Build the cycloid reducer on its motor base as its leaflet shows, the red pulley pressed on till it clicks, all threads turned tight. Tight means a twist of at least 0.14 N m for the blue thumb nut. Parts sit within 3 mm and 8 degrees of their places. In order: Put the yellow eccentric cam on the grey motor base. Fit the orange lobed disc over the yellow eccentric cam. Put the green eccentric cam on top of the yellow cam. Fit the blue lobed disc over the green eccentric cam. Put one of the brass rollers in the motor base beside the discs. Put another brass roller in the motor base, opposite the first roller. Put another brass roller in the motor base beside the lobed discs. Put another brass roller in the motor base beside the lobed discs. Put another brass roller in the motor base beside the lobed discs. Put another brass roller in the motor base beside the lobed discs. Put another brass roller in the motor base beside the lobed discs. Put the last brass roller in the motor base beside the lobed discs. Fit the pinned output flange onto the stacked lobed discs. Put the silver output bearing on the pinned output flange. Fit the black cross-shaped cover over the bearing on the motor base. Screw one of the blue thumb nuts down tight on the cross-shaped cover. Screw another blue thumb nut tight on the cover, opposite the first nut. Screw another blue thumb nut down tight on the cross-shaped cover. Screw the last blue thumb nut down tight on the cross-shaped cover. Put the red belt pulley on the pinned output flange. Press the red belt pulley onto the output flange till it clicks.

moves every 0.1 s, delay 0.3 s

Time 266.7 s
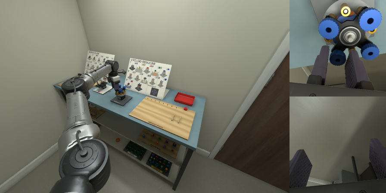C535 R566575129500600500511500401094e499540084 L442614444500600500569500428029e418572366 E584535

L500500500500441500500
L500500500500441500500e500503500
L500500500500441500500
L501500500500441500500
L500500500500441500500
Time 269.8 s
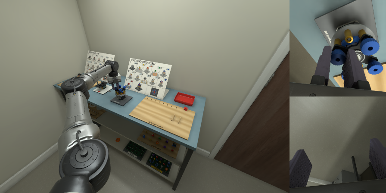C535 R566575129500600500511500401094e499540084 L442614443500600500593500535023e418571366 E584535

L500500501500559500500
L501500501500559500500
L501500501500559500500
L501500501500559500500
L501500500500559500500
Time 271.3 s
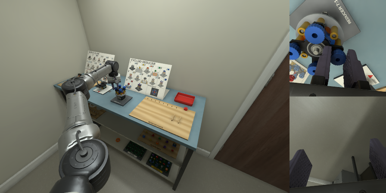C535 R566575129500600500511500401094e499540084 L442614444500600500401500486023e418572366 E584535

L500500500500441499500
L499500500500441500500
L499500500500440500500
L500500500500441500500
L500500500500441500500
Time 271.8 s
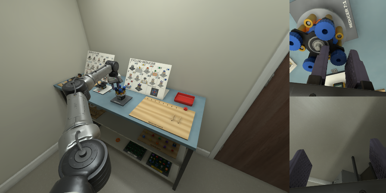C535 R566575129500600500511500401094e499540084 L442614444500600500427500431029e418573366 E584535

L500500500500441500500
L500500500500441500500
L500500499500441500500
L500500499500440500500
L500500500500440500500
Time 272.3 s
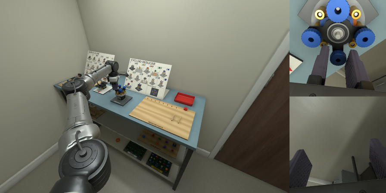C535 R566575129500600500511500401094e499540084 L442614444500600500519500402029e418573366 E584535

L500500500500441500500
L501500500500442500500
L500500500500441500500
L500500500500441500500
L500500500500441500500
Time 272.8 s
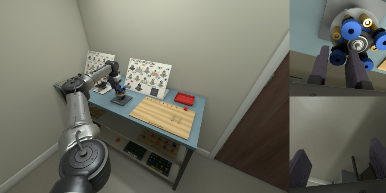C535 R566575129500600500511500401094e499540084 L442614444500600500597500475029e418572366 E584535

L500500500501441500500
L500500500501441500500
L500500500500441499500
L500500500500441499500
L500500500500441500500
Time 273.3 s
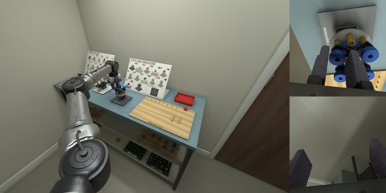C535 R566575129500600500511500401094e499540084 L442614444500600500565500576029e418572366 E584535

L500500500500440500492
L500500500500441500500
L500500500500449500500
L500500500500490500500
L500500500500535500500
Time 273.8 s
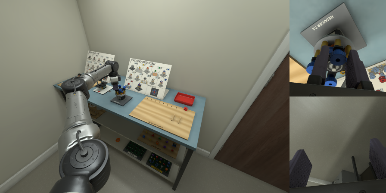C535 R566575129500600500511500401094e499540084 L442614444500600500459500591029e418571366 E584535

L500500500500556500497
L500500500500560500500
L500500500500559500500
L500500500500559500500
L500500500500559500500
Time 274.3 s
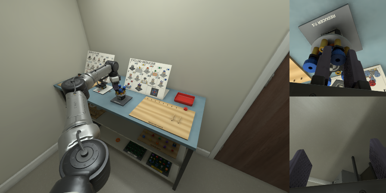C535 R566575129500600500511500401094e499540084 L442614444500600500476500597023e418571366 E584535

L500500500500559500500
L500500500500559500500
L500500500500560500500
L500500500500559500500
L500500500500559500500
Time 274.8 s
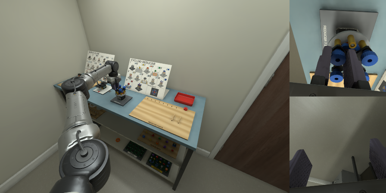C535 R566575129500600500511500401094e499540084 L442615443500600500569500573023e418571366 E584535

L500500500500560500500
L500500500500560500500
L500500500500559500500
L500500500500559500500
L500500500500559500500
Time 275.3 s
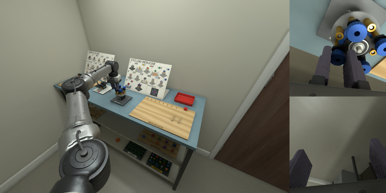C535 R566575129500600500511500401094e499540084 L442615443500600500595500469023e418572366 E584535

L500500500500559500500
L500500500500559500500
L500500500500559500500
L500500500500559500500
L501500500500559500500
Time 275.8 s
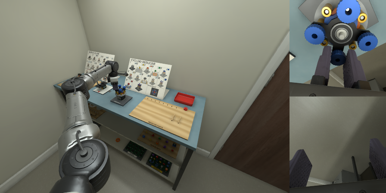C535 R566575129500600500511500401094e499540084 L442615444500600500514500401023e418572366 E584535

L501500500500560500500
L500500500500560500506
L500500500500559500500
L500500500500554500500
L500500500500534500500
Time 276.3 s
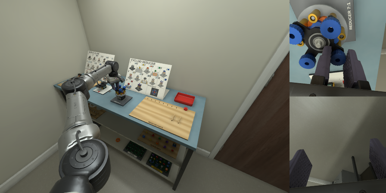C535 R566575129500600500511500401094e499540084 L442615444500600500411500455023e418572366 E584535

hold
L500500500500502500500
hold
hold
hold
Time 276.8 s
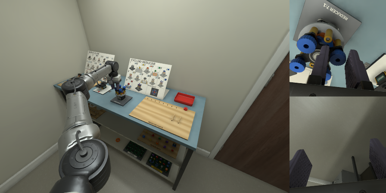C535 R566575129500600500511500401094e499540084 L442615444500600500401500517029e418572366 E584535

L500500500500475500500e500504500
L500500500500450500500
L500499500500441500500
L500499500500441500500
L500500500500441500500
L500501500500441500500
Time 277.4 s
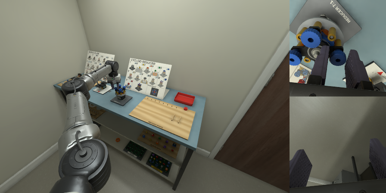C535 R566574129500600500511500401094e499540084 L442614444500600500405500470029e418572366 E584535

L500500500500440500500
L500500500500441500500
L500500500500441500500
L500500500500441500500
L500500500500441500500
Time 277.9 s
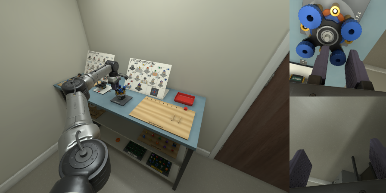C535 R566574129500600500511500401094e499540084 L442614444500600500475500403029e418572366 E584535

L500500500500441500500
L500500500500441499500
L500500500500441499500
L500500500500441500500
L500500500500441500500e500504501
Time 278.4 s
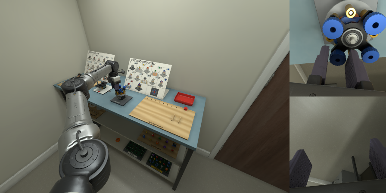C535 R566574129500600500511500401094e499540084 L442614444500600500576500436029e418571366 E584535

L500500500500441500500
L500500500500441500500
L500500500500441500500
L500500500500441500492
L500500500500441500500
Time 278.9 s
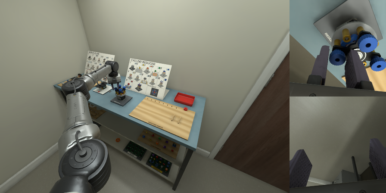C535 R566575129500600500511500401094e499540084 L442615444500600500591500541029e418573366 E584535

L500500500500449500500
L500500500500490500500
L500500500500535500500
L500500500500556500500
L500500500500560500500
